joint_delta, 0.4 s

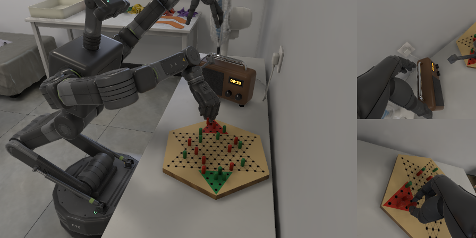R joints 129 21 -101 95 74 -95 104, 597 -88 63, 0 0 -100, 84 -54 0, 1, tips 16 35 124, 17 57 125, 6 45 63, -10 42 56, -22 42 51. L joints 154 33 -85 87 98 -100 55, 512 139 330, 0 0 -100, -100 0 0, 96, tips 15 12 123, 21 -106 124, 4 -106 125, -13 -107 122, -28 -104 102. Torso joints 106. Base. Camera 734 -895 625, -24 78 -57, 96 29 0

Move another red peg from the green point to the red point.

R496502498503496502503499t502511496i502488496m500500500r500500500l500500500 B500500500
